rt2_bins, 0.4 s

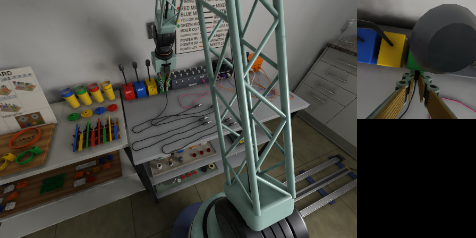R 817 -26 60, 21 -1 -98, -1 -100 0, 12. Base. Head -22 47. Camera 54 180 607, 63 -25 -74, -37 -93 0

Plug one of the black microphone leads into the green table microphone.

0 128 128 128 128 129 128 219 128 128 128 128 128
